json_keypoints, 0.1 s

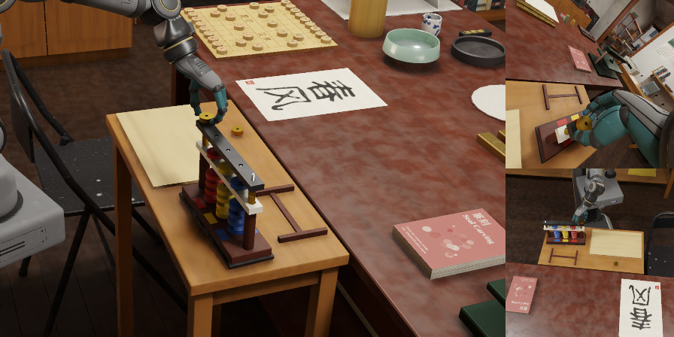R 440 -178 190, 0 0 -100, 23 -97 0, 28, tips 14 20 104, 21 60 106, 5 61 105. Base. Camera -472 -1236 944, 60 60 -53, 74 -67 6
{"arm": {"points": [439.5, -178.7, 309.7, 434.1, -154.9, 189.8, 444.9, -201.6, 189.6], "thumb": [14.2, 19.8, 104.4], "index": [20.8, 60.0, 105.7], "middle": [5.3, 60.6, 105.3]}, "base": [0.0, 0.0, 0.000]}

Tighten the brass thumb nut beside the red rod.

{"arm": {"points": [440.1, -180.8, 310.7, 421.8, -161.2, 190.7, 458.0, -199.8, 190.6], "thumb": [13.2, 16.8, 104.4], "index": [19.8, 62.0, 105.7], "middle": [5.3, 61.6, 105.3]}, "base": [0.1, 0.2, 0.000]}
